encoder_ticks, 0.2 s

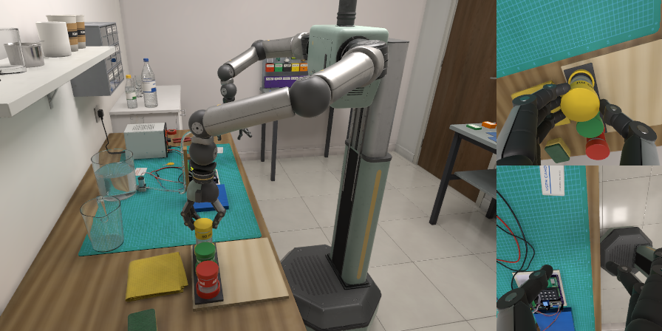R joints 77 63 -97 110 -75 -12 -43, 441 -334 138, 0 0 -100, -100 1 0, 80, tips 0 -50 145, 23 102 129, 0 48 146, -23 102 130. L joints 81 45 -100 71 -70 -2 97, 603 367 128, 5 -1 -100, -94 33 -5, 51, tips 0 36 144, 23 -22 145, 0 -32 147, -23 -26 146. Torso joints 811. Base. Camera 613 1211 710, -16 -89 -42, -99 17 1
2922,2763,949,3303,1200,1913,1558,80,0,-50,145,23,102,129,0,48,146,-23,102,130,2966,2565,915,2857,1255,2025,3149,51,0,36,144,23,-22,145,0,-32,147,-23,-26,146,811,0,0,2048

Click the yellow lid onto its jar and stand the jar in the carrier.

2922,2763,949,3303,1200,1913,1558,80,0,-50,145,23,102,129,0,48,146,-23,102,130,2961,2566,916,2853,1263,2028,3145,36,0,-4,129,23,-5,139,0,-4,139,-23,-5,140,811,0,0,2048
